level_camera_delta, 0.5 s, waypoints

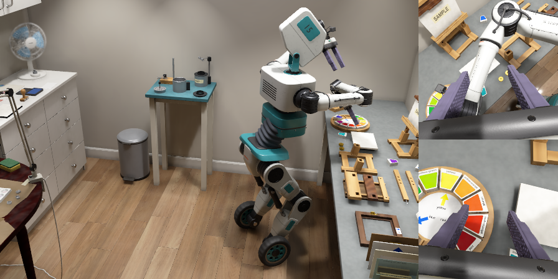R 908 1115 2485, 55 84 -5, -9 0 -100, 70. L 735 756 2409, 45 77 -46, -72 0 -70, 70. Base. Camera 1958, 1 45 89, 100 -1 0

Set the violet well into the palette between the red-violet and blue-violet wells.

R542475352501429496500 L500500500500500500500 B500500500
